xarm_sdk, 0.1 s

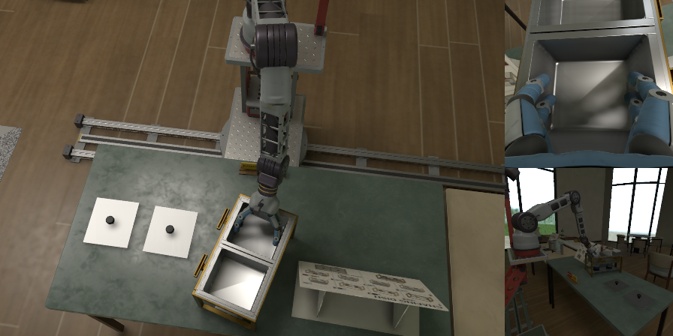R 770 70 180, 62 -10 -78, -23 -97 -6, 114, tips 18 -65 147, 18 65 146, -18 67 148, -18 -64 147. Base. Camera 1266 128 1607, -45 -7 -89, -14 99 0
arm.set_servo_cartesian([770.2, 69.5, 180.0, -175.7, -38.9, -15.9])
arm.set_gripper_position(771)
arm.move_thumb(18.4, -65.3, 146.8)
arm.move_index(18.4, 65.2, 146.1)
arm.move_middle(-18.4, 67.2, 147.9)
arm.move_ring(-18.4, -64.4, 147.4)
base.move(0.0, 0.0, 0.0)

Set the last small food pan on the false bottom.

arm.set_servo_cartesian([769.5, 69.4, 178.0, -176.4, -38.9, -15.5])
arm.set_gripper_position(639)
arm.move_thumb(18.4, -55.2, 146.8)
arm.move_index(18.4, 55.6, 146.7)
arm.move_middle(-18.4, 59.9, 146.6)
arm.move_ring(-18.4, -55.6, 146.5)
base.move(0.0, -0.2, 0.0)
